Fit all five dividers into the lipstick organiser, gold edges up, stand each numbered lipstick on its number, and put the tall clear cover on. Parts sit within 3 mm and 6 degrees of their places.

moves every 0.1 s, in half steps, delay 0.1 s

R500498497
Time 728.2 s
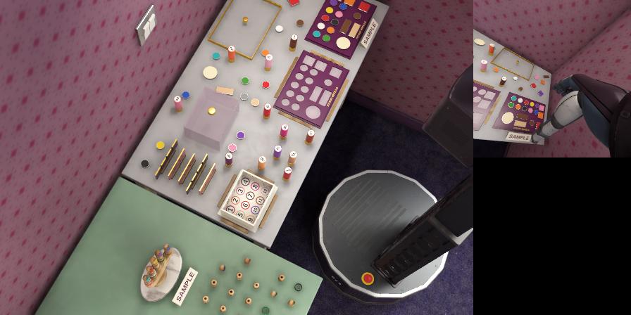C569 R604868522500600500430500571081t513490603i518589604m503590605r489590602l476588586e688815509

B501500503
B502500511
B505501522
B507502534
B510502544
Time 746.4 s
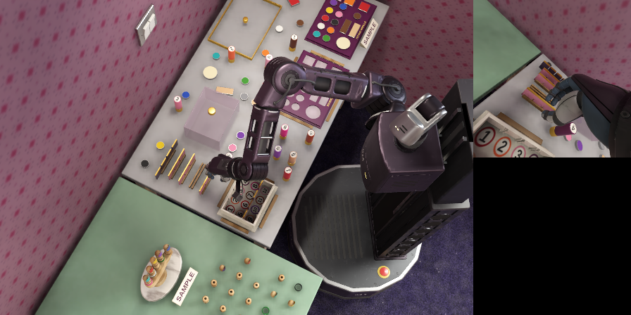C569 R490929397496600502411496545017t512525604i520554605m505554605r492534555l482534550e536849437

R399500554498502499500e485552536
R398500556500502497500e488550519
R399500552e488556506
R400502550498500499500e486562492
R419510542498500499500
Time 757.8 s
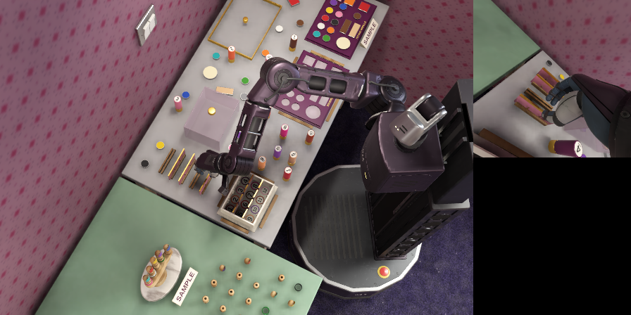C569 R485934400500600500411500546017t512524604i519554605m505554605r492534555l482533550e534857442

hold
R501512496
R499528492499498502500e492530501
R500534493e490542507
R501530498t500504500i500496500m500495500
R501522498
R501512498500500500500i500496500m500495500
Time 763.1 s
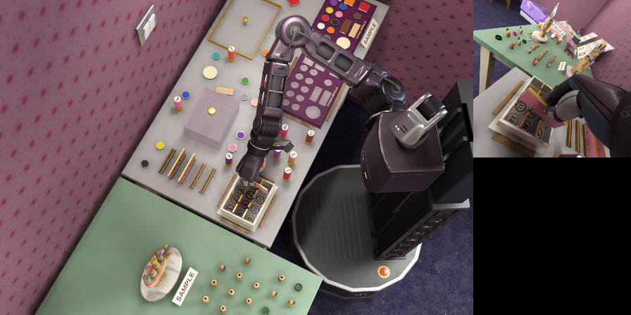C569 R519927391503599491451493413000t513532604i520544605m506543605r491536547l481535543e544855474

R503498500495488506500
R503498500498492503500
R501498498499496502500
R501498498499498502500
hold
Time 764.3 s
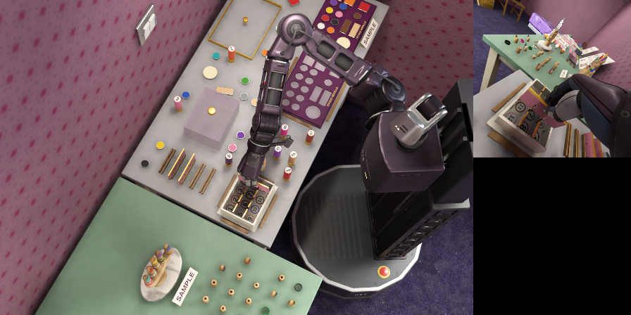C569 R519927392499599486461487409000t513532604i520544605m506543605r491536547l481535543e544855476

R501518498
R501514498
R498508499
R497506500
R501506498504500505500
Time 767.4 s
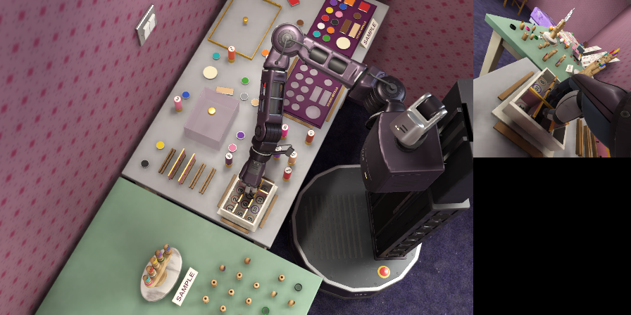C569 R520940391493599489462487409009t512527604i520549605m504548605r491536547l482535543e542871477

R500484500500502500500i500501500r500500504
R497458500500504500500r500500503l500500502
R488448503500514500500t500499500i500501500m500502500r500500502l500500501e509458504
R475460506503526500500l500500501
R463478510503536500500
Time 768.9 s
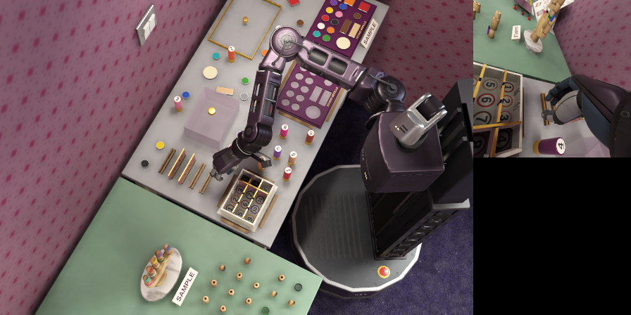C569 R497931399493600498410493457017t512525605i520554605m505554605r491534555l482533550e539869472

R459498512501540498500
R459498512500540497500
R459500512500540497500e489496472
R459500512500540497500
R458498513501540498500
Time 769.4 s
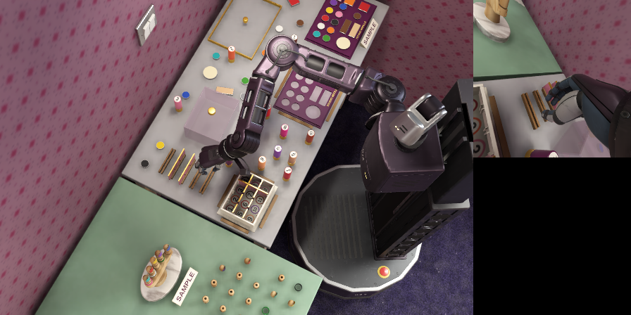C569 R486931402496600500400496491017t512525605i520554605m505554605r491534555l482533550e536869465

R459498512501540498500
R460500513500540497500e488494459
R459500512500538497500e489490454
R459498512498538499500e489492452
R467504510498532499500e491494456
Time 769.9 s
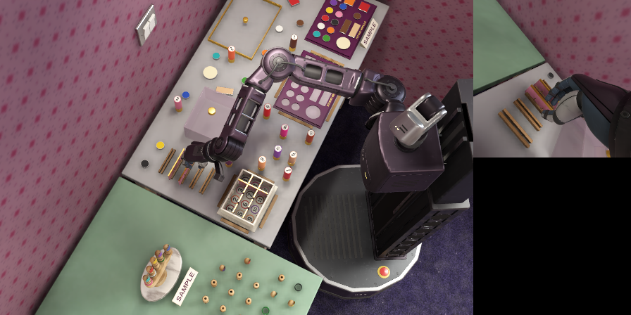C569 R475931406499600500404499526017t512525605i520554605m505554605r491534555l482533550e533868455

R478514506500524500500e494502465
R488516503500514500500e495506476
R494514501
R497506500500502500500
hold
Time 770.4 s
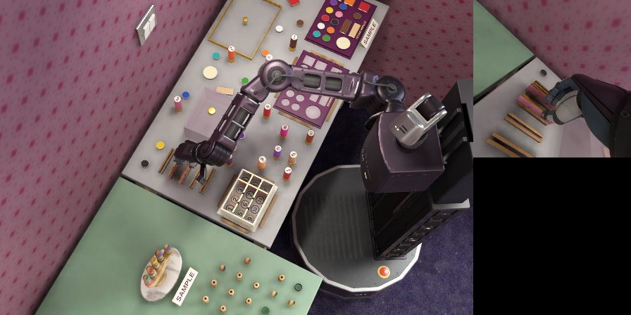C569 R469934407500600500410500544017t512525605i520554605m505554605r491534555l482533550e532869447

R501500498
hold
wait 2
R501514498502502501500
R500528497
R501534496
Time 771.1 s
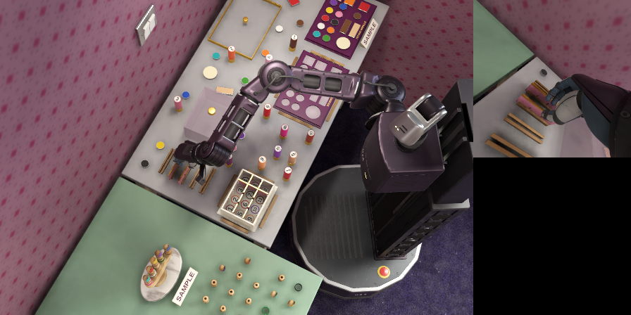C569 R469935407500600500411500545017t512525605i520554605m505554605r491534555l482533550e532870447

R501528496500502500500t500506500i500496500m500495500
R501520498
R501510498t500506500i500496500m500495500
Rt500506500i500496500m500495500
Rt500506500i500496500m501495500
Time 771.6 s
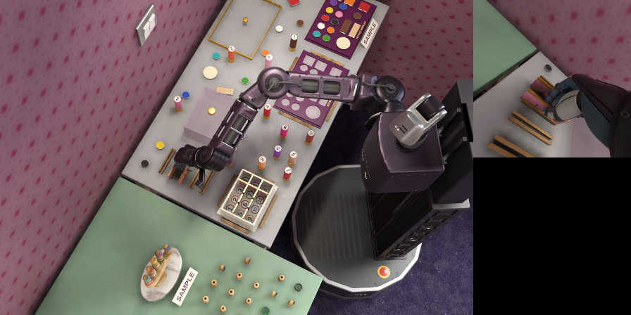C569 R468942407500600500411500546007t512530605i520550605m505550605r491534555l482533550e531874445

Rt500505500i500495500m501495500
Rt500501499i499495500m500500499
Rt500504499i499498500m500498499
R503486500t501511497i499498499m499496498l500500499
R503464500t502516494i499496497m499493497r500500497l501500498
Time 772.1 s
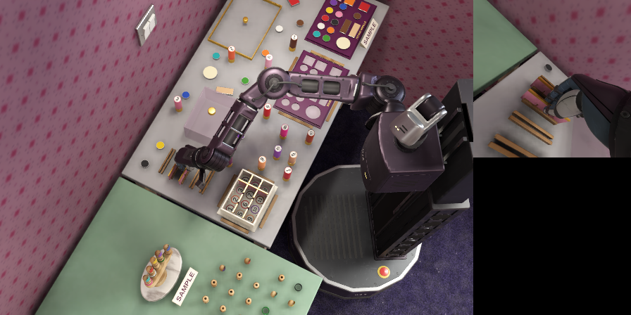C569 R468942407500600500411500546001t512533605i520546606m505547605r491534555l482533550e531874445

R504434498500498500500t502519493i498494497m499492497
R505410496500496500500t502517493i498493497m499491496l501501498
R516416492499486502500i498492497r500500498l501500498e511440518
R530448483500474503500r500500498
R541480478500464503500r500500498l500500498
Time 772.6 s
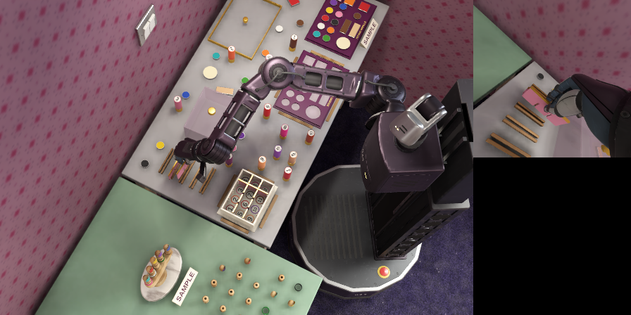C569 R470926407500600500409500542000t512536605i519547605m504546606r491534552l483533547e533864448

R545494476499460502500
R544498478497460500500t501516494r500500498l500500498
R545500476499460502500
R545500476499460502500
R545498476497460500500r500501498l500501499
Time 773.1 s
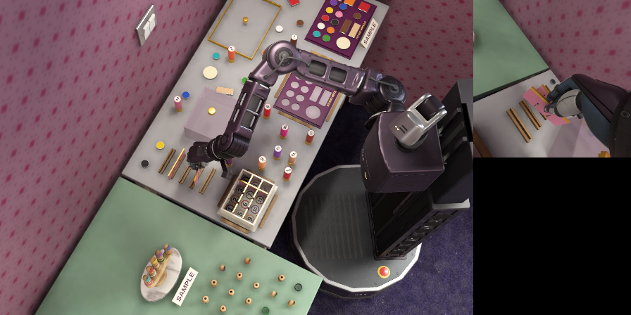C569 R480924401498600499400498510000t512536605i519547605m504546606r492534549l482533545e535859457

R544498478497460500500
R544498478497460500500
R545500476497460500500
R545500476497460500500
R545500476499460502500r500501499l500501499
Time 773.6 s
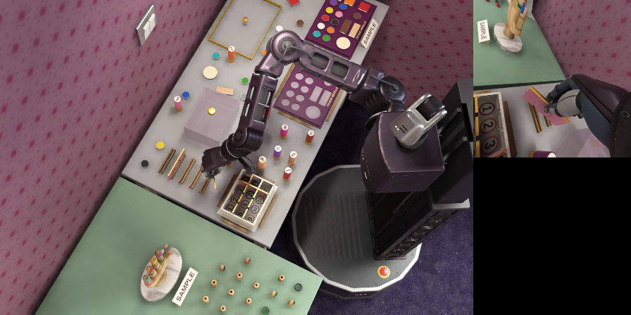C569 R491924396498600496403497474000t512536605i519547605m504546606r492535548l482534544e538859464

R545498476497460500500
R544498478498460499500
R544500478498460499500e506492509
R544500478498460499500e505490506
R545500476497460500500e505492506
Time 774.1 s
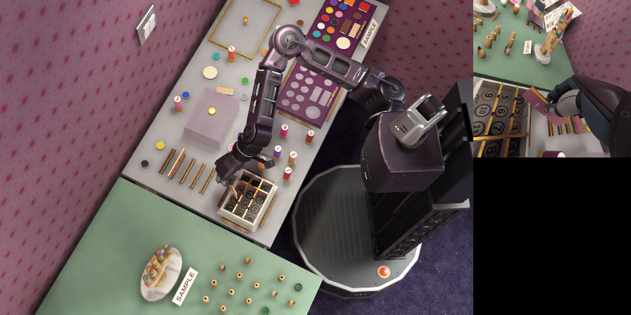C569 R502924390500600494418496442000t512536605i519547605m504546606r492536547l482535543e540858468

R544500478497462500500
R542500477497462498500t500516493
R536504479498466499500
R526512485498476499500
R517516490498486499500
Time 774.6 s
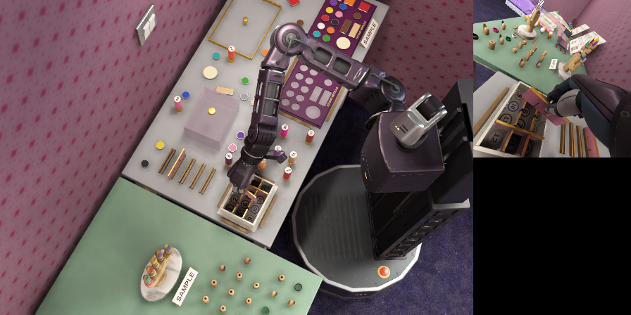C569 R513924385502600492442495419000t512536605i519547605m504546606r492536547l482535543e540857468

R511512496498492499500
R505506496500496500500
R504502498
hold
hold
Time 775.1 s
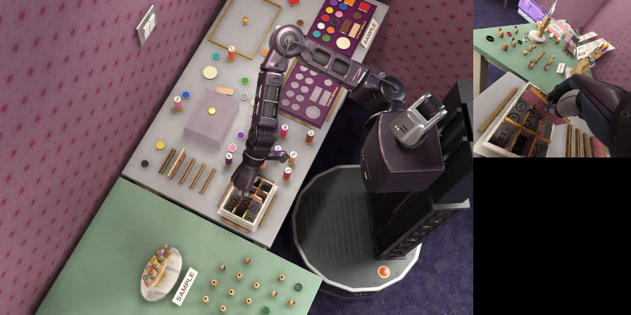C569 R515927384503600491448494415000t511535605i519546605m504546606r492536547l482535543e540858468

hold
hold
R502500497502496501500
R504500498500494503500
R504500498500492503500
R503500500500494503500
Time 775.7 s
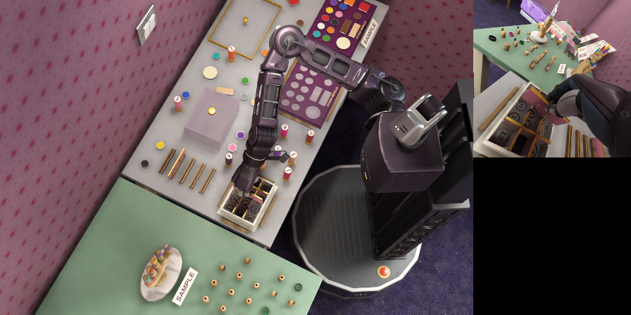C569 R516927384503600492451494413000t511535605i519546605m504546606r492536547l482535543e540858468

R503498500500494503500
R503498500500492503500
R504500501500492500500
R504500498500494500500
R504502498
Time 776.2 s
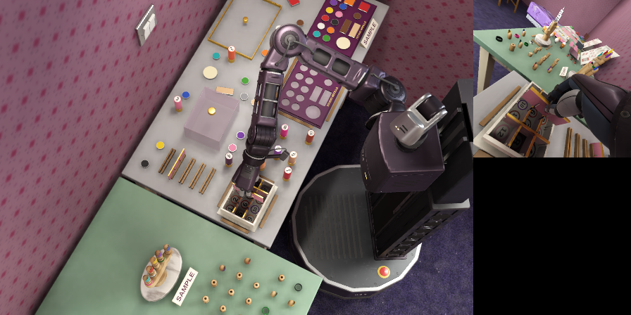C569 R516927384502600492456493410000t511535605i519546605m504546606r492536547l482535543e540857468

R501506498500498503500
R501514498
R501518498500500500500
R501518498t500515494
R501514498
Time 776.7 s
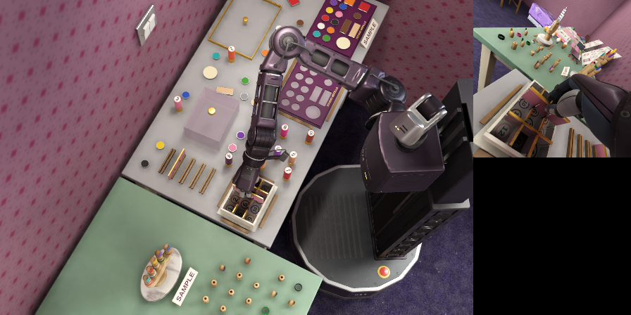C569 R516930384501600492458493410000t511535605i519546605m504546606r492536547l482535543e539859468

R500508500
R497504500502500501500
R500506500504500505500
R505510496506500509500
R506512495504500511500
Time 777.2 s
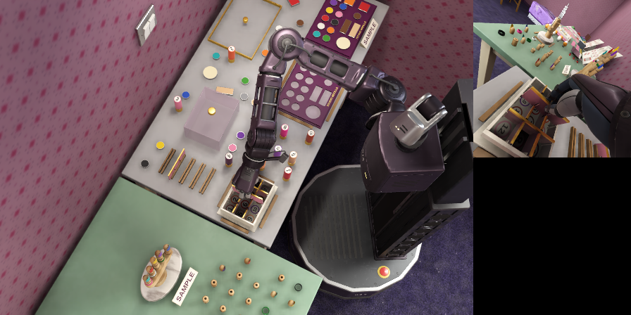C569 R516932385499600493458493410000t511535605i519546605m504546606r492536547l482535543e539861468

R505512496504500508500e497508498
R504508498
hold
hold
hold
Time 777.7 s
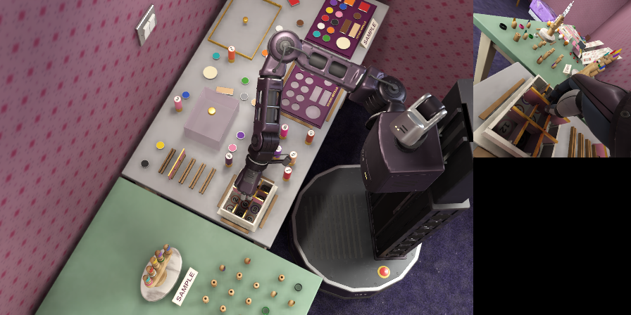C569 R516935384495600495458493409000t511535605i519546605m504546606r492536547l482535543e538863467

R501510498
R501520498
R501526498
R501524498
R502518497
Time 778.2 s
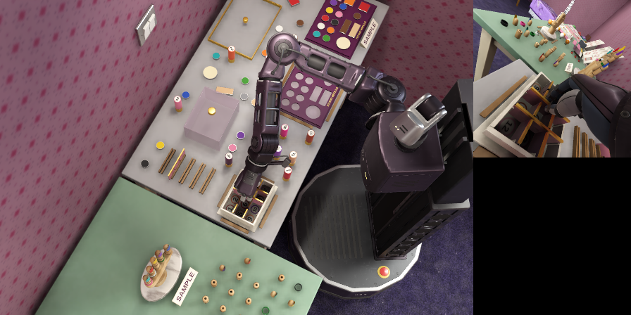C569 R516939384495600495458493409000t511535605i519546605m504546606r492536547l482535543e537866467

R501510498t500511496i499494498m500494497
R501502498t500504499i500498499m500498499
Rt500499500i500501500m500501500
Rt500497500i500504500m500503500
Rt500495500i500505500m500505500
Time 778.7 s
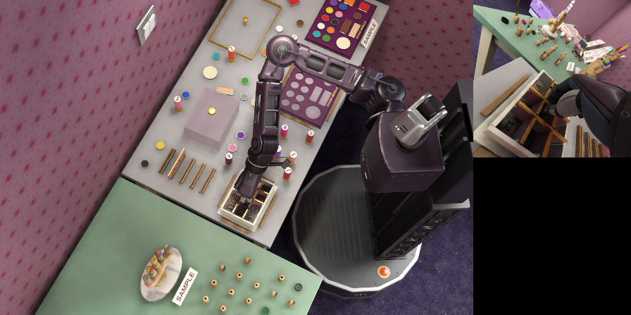C569 R516940384495600495458493409001t512534605i520547605m504547606r492536547l482535543e537868467

Rt500491499i500509500m500508500r500500503l500499503
Rt501493499i500506500m501504500r500499503
Rr500498506l501498505
R501484498t501499500r500500503l500500503
R500456500500502500500r500500503
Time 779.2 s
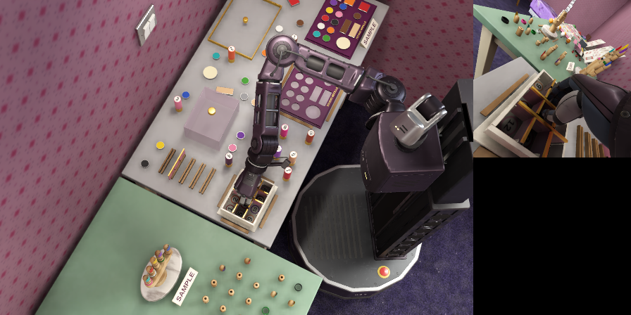C569 R516940384495600495458494409016t512526604i519555605m505553606r492534552l482533547e537869467

R489444504500510500500t500499500m500501499r500500502l500500501
R473452512500524500500t500499500i500499500l500500501
R458472519501536498500m500501500r500500502
R453488522501540498500r500500501l500500501
R454496521501540498500l501499501
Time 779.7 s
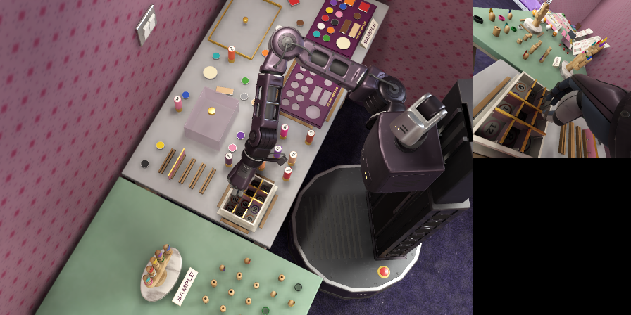C569 R510930387495600497442494419017t512525604i519555605m505554605r492534555l481534549e539862469

R454498521503540500500r500499501l501499501
R454500521503538500500
R453500522500538500500
R453500522500540500500e496500492
R453498522501540498500
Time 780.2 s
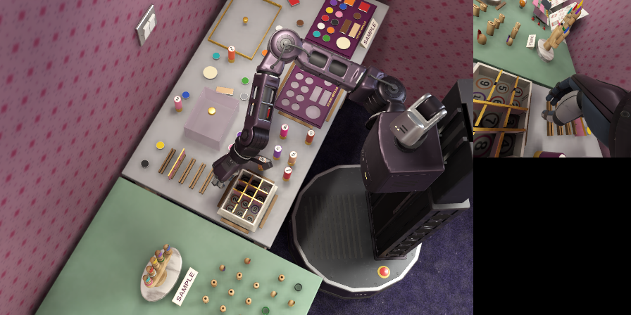C569 R498930393495600499418496443017t512525604i519554605m505554605r492533556l482533550e538864468

R454498521501538498500
R454498521500538500500
R453500522500540500500
R454498521501540498500
R454498521501540498500
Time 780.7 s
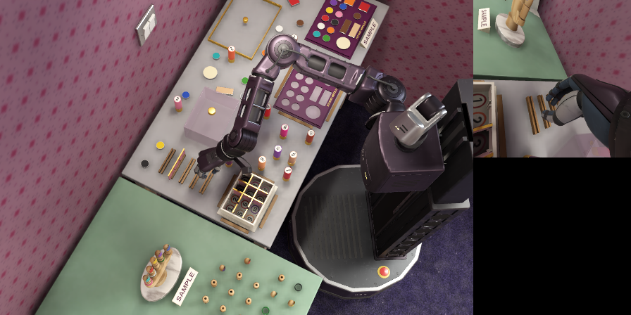C569 R485930399497600500403497475017t512525604i519554605m505554605r492533556l482533550e537865465

R454498521500538500500
R455500524500540500500
R456498522500540500500
R454498521500538500500
R454498521498538499500
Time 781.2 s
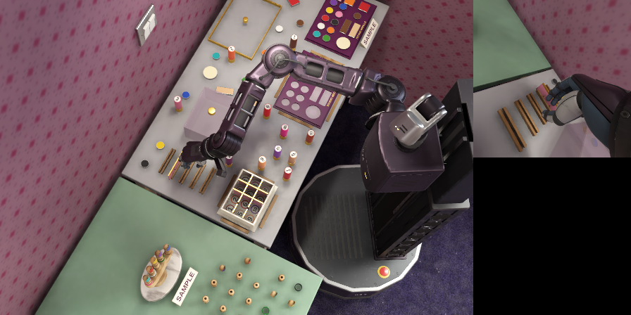C569 R473930405499600501401499510017t512525604i519554605m505554605r492533556l482533550e534866458

R455500524498538499500
R456500522500538500500
R462506517500532500500
R474516511500524500500
R488520506500514500500
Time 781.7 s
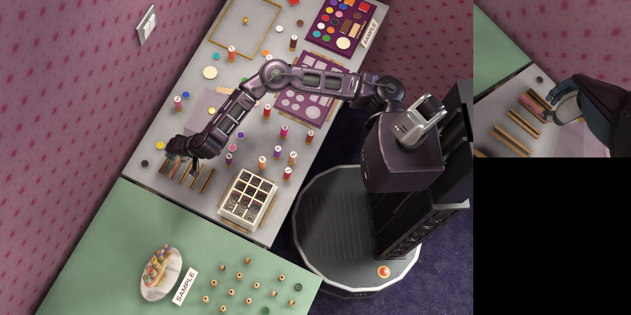C569 R462931411500600500409500540017t512525604i519554605m505554605r492533556l482533550e532870449

R495514504502506501500
R497506500
hold
R501500498500502500500
R501500498
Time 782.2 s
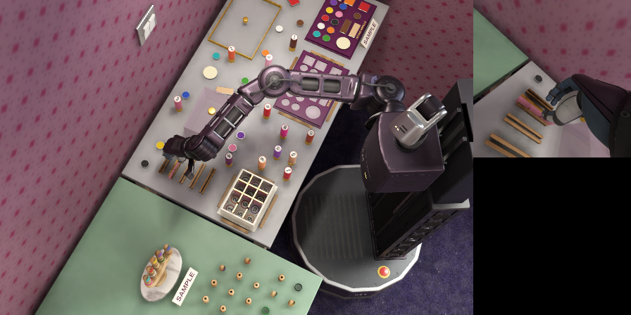C569 R461934412500600500410500544017t512525604i519554605m505554605r492533556l482533550e531873446

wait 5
R503498500
hold
hold
hold
R502512497
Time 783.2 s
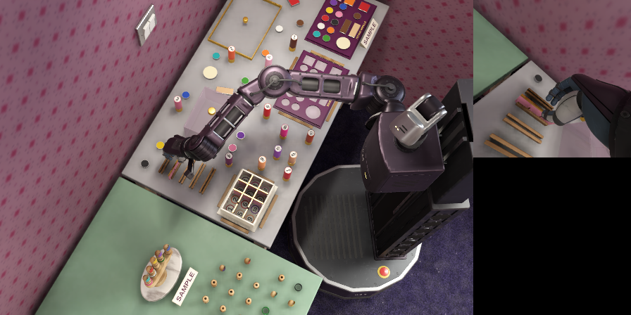C569 R461934412500600500411500545017t512525604i519554605m505554605r492533556l482533550e531873445

R501526496499500502500
R501534496
R500530497t500504500i501496500m500495500
R501522498
R501512498t500504500i500496500m500495500
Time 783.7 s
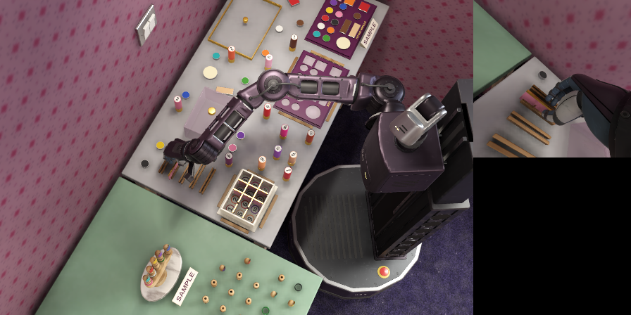C569 R460941411500600500411500545013t512526604i520553605m505552605r492533556l482533550e531877445

Rt500504500i500496500m500495500
Rt500504500i500496500m500495500
Rt500504500i500495500m500495500
Rt500504500i500495500m500495500
Rt500499500i500495500m500499499
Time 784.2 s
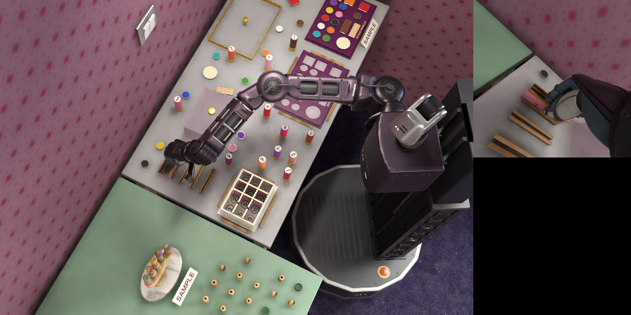C569 R460942411500600500411500545002t513531605i520546605m505545606r492533556l482533550e531878444

R504486498t500503499i499499500m500498499
R504464498t501510496i499498498m500496497r500501498l500500499
R504434498t502516494i498496497m500493496r500500497l500500498
R506410495502496501500t502515494i499495497l501500498
R517416488502488501500r500500498l501500498
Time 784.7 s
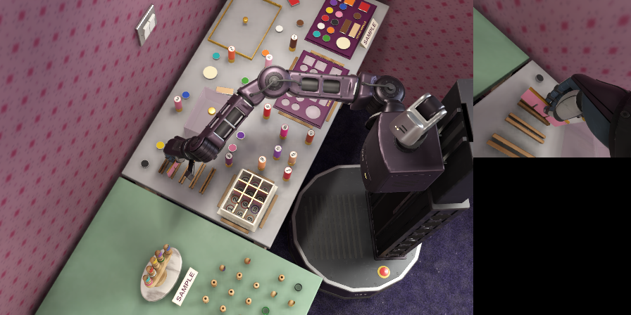C569 R461933411499600500411500545000t513533604i520545605m506544605r492534554l482533548e531874445

R532448477500474500500t501513495i499494498r500500498l501500498
R544480471499464502500m498493496r500500498
R548494466499460502500r500500498l500500498
R550498467499460502500
R548498466497460500500r500500498l500500498
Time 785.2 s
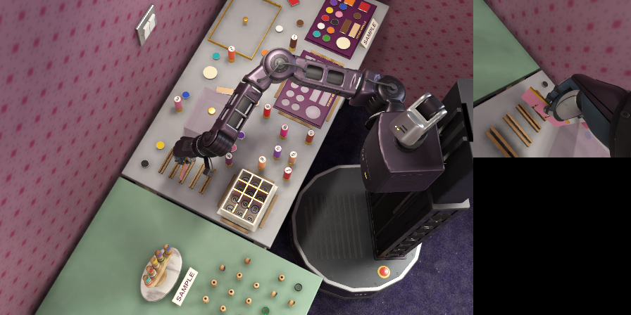C569 R470924405498600499402498520000t513533604i520545605m505544605r492533551l483533546e533865453

R548500466497460500500e510488527
R548500466497460500500m500493497r500500498l500501499
R550500467499460502500
R550498467497460500500
R549498464497460500500
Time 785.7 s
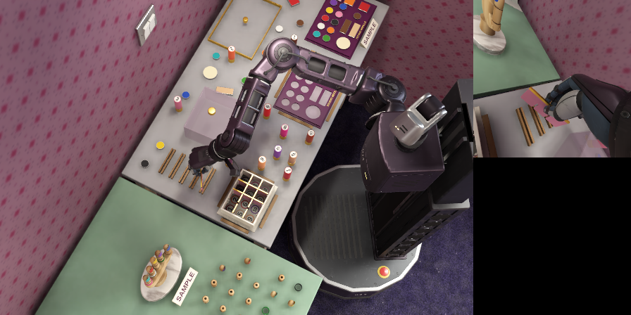C569 R482924397498600497401497485000t513533604i520545605m505544605r492533549l482533544e536863460

R549498464497460500500r499501499l500501499
R548500466497460500500
R548500466497460500500
R547500468498460499500
R548498466498460499500r500501499l500501500
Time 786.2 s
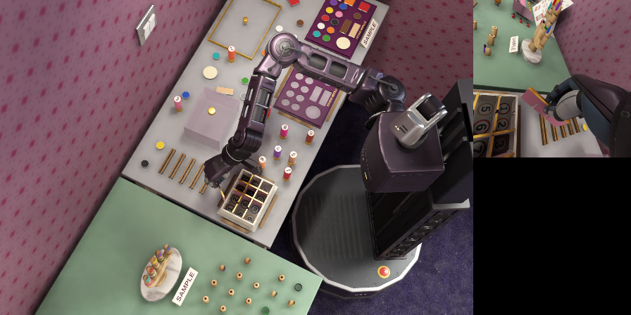C569 R494924388499600494413496451000t513533604i520545605m505544605r491534548l482535543e537863464

R548498466497460500500
R548500466497460500500
R548500466498460499500
R548500466498462499500
R542504471497468498500e497498490
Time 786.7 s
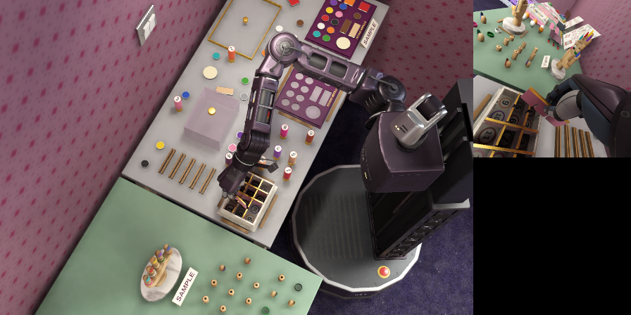C569 R506924380501600492435495424000t513533604i520545605m505544605r491535547l482535543e537863465

R531512478498476499500e498500493
R517514488498486499500
R510512493500492500500
R505506496500496500500
hold
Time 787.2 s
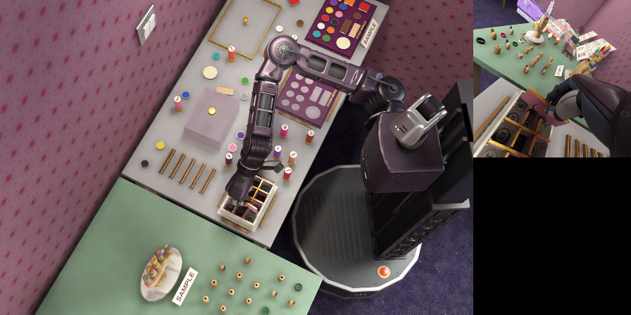C569 R512926377503600492448495415000t513533604i520545605m505544605r491535547l482535543e536864463

R502502497
hold
hold
hold
R501498498498492503500
R501498498495486504500
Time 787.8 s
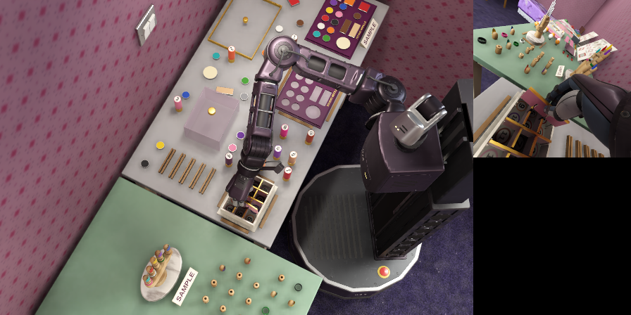C569 R512927377503600492449495414000t513533604i520545605m505544605r491535547l482535543e536864463

R501498498495484504500
R501498498498488503500
R501498498499492502500
R501500498499496502500
hold
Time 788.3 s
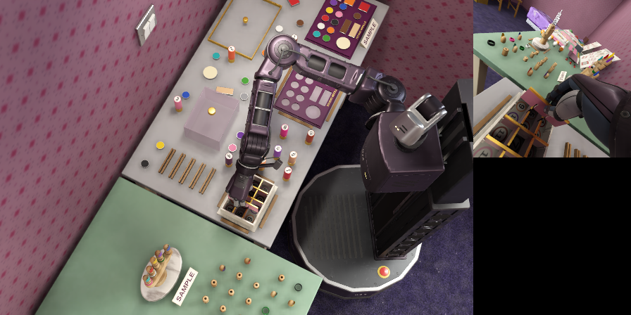C569 R512927376502599489458491410000t513533604i520545605m505544605r491535547l482535543e536865464

R501500498500498500500
hold
hold
hold
R504502498502502501500t500512495r500501500
